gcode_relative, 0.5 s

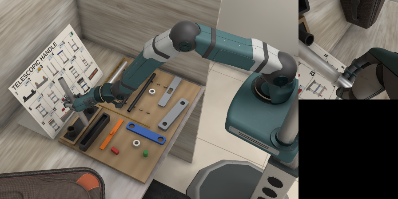R 717 342 200, 87 -17 -47, 18 98 -2, 18, tips 16 29 124, 22 62 126, 5 63 125. Base. Camera -82 989 1456, 34 -51 -79, -83 -56 1

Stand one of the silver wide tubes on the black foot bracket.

G91 G1 X5.1 Y58.7 Z19.8 A-9.9 B-10.6 C9.6 S3.4
